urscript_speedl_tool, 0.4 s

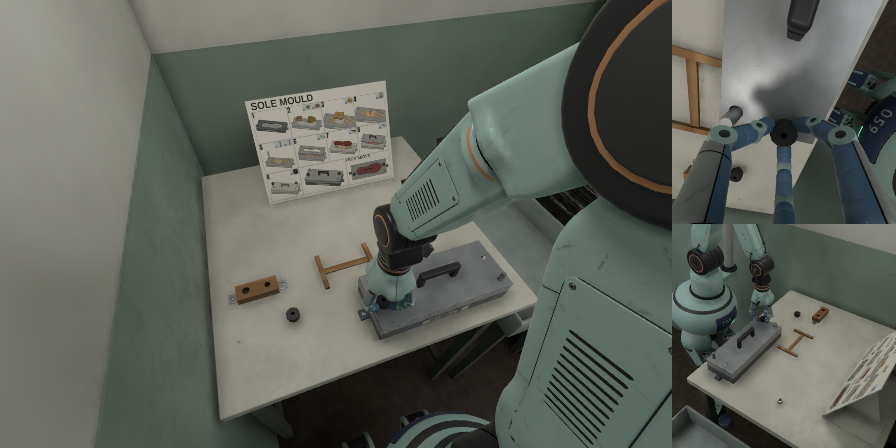R 101 589 286, 0 100 1, 8 1 -100, 26, tips 0 -21 147, 18 11 148, -18 11 147. Base. Head -19 50. Camera 1526, 0 76 65, 100 0 0

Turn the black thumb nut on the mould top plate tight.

speedl(in_tool([0.000, 0.002, 0.000, 0.00, 0.00, 1.79]), a=5)
rq_move(240)
set_thumb([0.000, 0.050, -0.031])
set_index([-0.064, -0.035, -0.050])
set_middle([0.061, -0.037, -0.046])
set_base([0.000, 0.000, 0.000])
set_head([0.00, 0.00])
